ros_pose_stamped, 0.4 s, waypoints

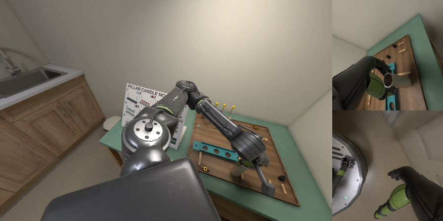R 123 -333 437, -71 23 -67, 61 -28 -74, 96, tips 15 -12 123, 21 106 124, 4 106 125, -13 107 122, -28 104 102. L 421 173 949, 5 20 -98, -97 23 0, 33, tips 15 -20 125, 24 -69 126, 6 -67 126, -10 -43 56, -22 -42 51. Base. Head 73 42. Camera 46 80 1426, 22 71 -67, 96 -29 0
right_pose: {position: {x: 0.1230, y: -0.3328, z: 0.4369}, orientation: {x: -0.758, y: -0.510, z: 0.252, w: 0.320}}
right_gripper: {position: 0.0960}
right_thumb: {thumb_x: 0.0150, thumb_y: -0.0121, thumb_z: 0.1231}
right_index: {index_x: 0.0211, index_y: 0.1057, index_z: 0.1242}
right_middle: {middle_x: 0.0040, middle_y: 0.1064, middle_z: 0.1253}
right_ring: {ring_x: -0.0125, ring_y: 0.1067, ring_z: 0.1216}
right_little: {little_x: -0.0281, little_y: 0.1044, little_z: 0.1022}
left_pose: {position: {x: 0.4209, y: 0.1725, z: 0.9486}, orientation: {x: -0.618, y: 0.779, z: 0.063, w: 0.082}}
left_gripper: {position: 0.0329}
left_thumb: {thumb_x: 0.0153, thumb_y: -0.0199, thumb_z: 0.1246}
left_index: {index_x: 0.0241, index_y: -0.0686, index_z: 0.1257}
left_middle: {middle_x: 0.0057, middle_y: -0.0671, middle_z: 0.1259}
left_ring: {ring_x: -0.0100, ring_y: -0.0433, ring_z: 0.0558}
left_little: {little_x: -0.0217, little_y: -0.0418, little_z: 0.0510}
base: {forward: 0.0000, left: 0.0000, turn_left: 0.000}
head: {pan: 1.273, tilt: 0.730}

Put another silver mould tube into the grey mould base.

right_pose: {position: {x: 0.1231, y: -0.3327, z: 0.4369}, orientation: {x: -0.758, y: -0.510, z: 0.252, w: 0.319}}
right_thumb: {thumb_x: 0.0149, thumb_y: -0.0120, thumb_z: 0.1231}
right_index: {index_x: 0.0211, index_y: 0.1056, index_z: 0.1243}
right_ring: {ring_x: -0.0126, ring_y: 0.1067, ring_z: 0.1216}
left_pose: {position: {x: 0.4301, y: 0.2235, z: 1.0124}, orientation: {x: -0.618, y: 0.779, z: 0.063, w: 0.082}}
left_gripper: {position: 0.0180}
left_thumb: {thumb_x: 0.0164, thumb_y: -0.0386, thumb_z: 0.1207}
left_index: {index_x: 0.0229, index_y: -0.0597, index_z: 0.1237}
left_middle: {middle_x: 0.0055, middle_y: -0.0582, middle_z: 0.1229}
left_ring: {ring_x: -0.0102, ring_y: -0.0436, ring_z: 0.0556}
left_little: {little_x: -0.0210, little_y: -0.0409, little_z: 0.0517}
base: {forward: -0.0001, left: 0.0000, turn_left: 0.000}
